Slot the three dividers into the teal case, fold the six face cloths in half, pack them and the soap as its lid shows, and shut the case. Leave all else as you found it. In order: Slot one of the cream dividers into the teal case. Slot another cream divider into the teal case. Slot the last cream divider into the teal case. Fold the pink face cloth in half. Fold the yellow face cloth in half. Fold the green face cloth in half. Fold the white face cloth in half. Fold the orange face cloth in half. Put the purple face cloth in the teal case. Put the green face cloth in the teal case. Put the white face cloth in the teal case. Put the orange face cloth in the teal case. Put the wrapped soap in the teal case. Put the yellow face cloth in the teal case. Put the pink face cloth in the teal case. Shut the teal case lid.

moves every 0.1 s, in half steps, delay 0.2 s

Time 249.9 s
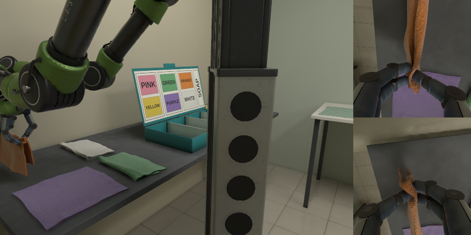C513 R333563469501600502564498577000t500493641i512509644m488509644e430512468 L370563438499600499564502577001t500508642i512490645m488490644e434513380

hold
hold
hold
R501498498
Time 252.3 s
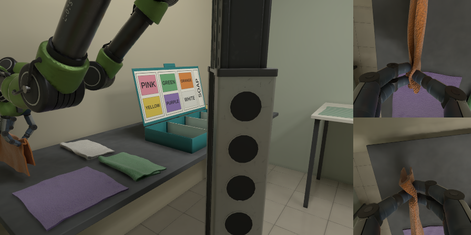C513 R333565469501600502564498577000t500493641i512509644m488509644e430512468 L371565439499600499564502577001t500508642i512490645m488490644e434513380

R521538521 L520538519
R524534524 L523534522
R525530528 L526532526
R527528527 L527530527
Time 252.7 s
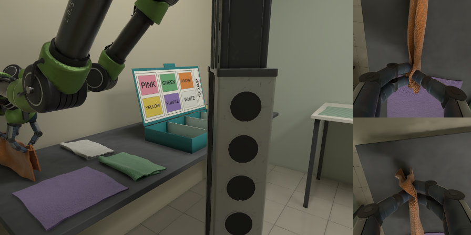C513 R336572473501600501564498577000t500493641i512509644m488509644e433514470 L374572442499600498564502577001t500508642i512490645m488490644e435514382

R527528529 L527530529
R527528529 L527528529
R527528527 L527528527
R527530527 L527530527
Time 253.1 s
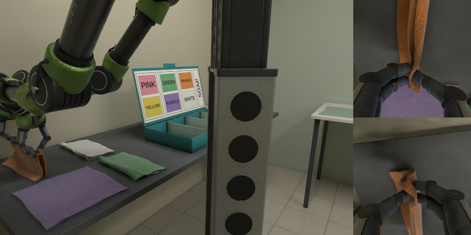C513 R341578478501600501564498577000t500493641i512509644m488509644e436517471 L378578447499600498564502577001t500508642i512490645m488490644e437514384

R525528528 L529530527
R525528528 L527530527
R527528529 L527528529
R527528529 L529526529
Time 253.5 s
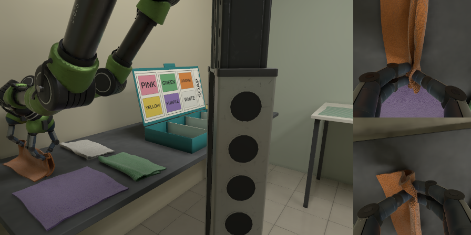C513 R345583483501600501564498577000t500493641i512509644m488509644e439518473 L382583452499600498564502577000t500508642i512490645m488490644e439513386

R528526531 L529526529
R530524531 L530526531
R530522531 L529524529
R524518526 L526518526
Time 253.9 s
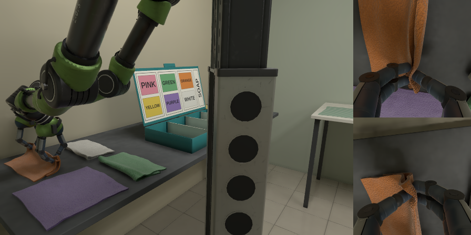C513 R350588489501600501564498577000t500493641i512509644m488509644e442520475 L387588458499600498564502577000t500508642i512490645m488490644e439512389

R518512520 L520510519
L511504509
L507500502
hold
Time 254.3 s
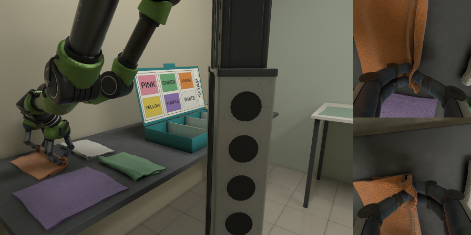C513 R353591493501600501564498577000t500493641i512509644m488509644e444521476 L390591462499600498564502577000t500508642i512490645m488490644e440511392

R502498499
hold
Ri500482492
R502496501t500510494i500492496m500492496 L504498499t500489494i500509496m500508496
R504494501t500488502i500512501m500511501 L504496501t500511502i500489501m500489501
R505494503t500472504i500526502m500525502 L507496502t500527503i500476502m500476502
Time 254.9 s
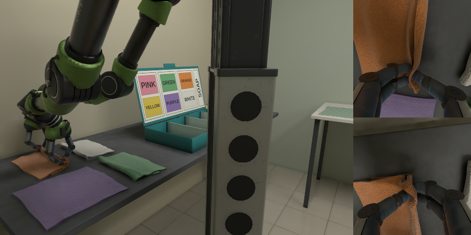C513 R353591493501600501564498577000t500493641i512509644m488509644e444521476 L390591462499600499564502577001t500508642i512490645m488490644e440511392

R507494502t500469504i500528502m500527502 L507494502t500530503i500474502m500474502
R507496502t500479502i500519501m500519501 L505494503
R507496502t500492500i500508500m500508500 L505494503t500509500i500492500m500492500
R505496503i500502500 L505496503t500502500i500498500m500498500
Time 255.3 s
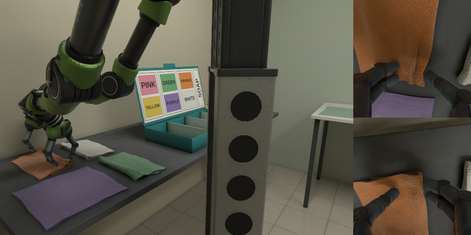C513 R354590494501600501564498577053t500464645i512534646m488534646e445521476 L391591463499600499564502577053t500536645i512466647m488466647e441512392

R504496501 L505496503
R504496501
R504496499 Lt500499500
hold
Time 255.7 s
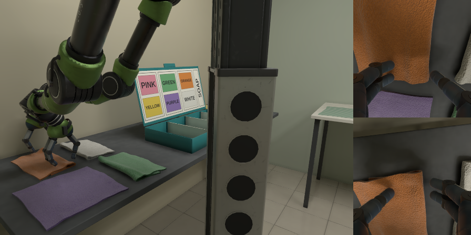C513 R354590494501600501564498577056t500463645i512536646m488536646e445522476 L392590464499600499564502577057t500538645i512464647m488464647e441511392

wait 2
R501494498 L501494498
R501484498e494482502 L501484498e497482503
R501468498e494466502 L503468497e497466503
R501452498e494450502 L503452497e499450502
